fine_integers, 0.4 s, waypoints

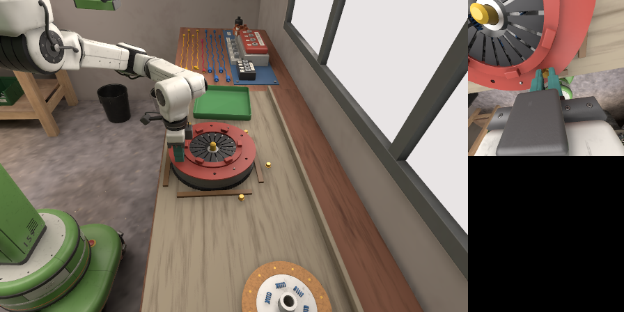R 611 56 115, 0 0 -100, 8 -100 0, 13. Base. Camera 750 -564 696, 4 73 -68, 100 0 6
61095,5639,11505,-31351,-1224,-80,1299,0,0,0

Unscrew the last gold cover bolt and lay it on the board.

61048,5569,11461,-27762,-14639,-21,800,18,-14,-1
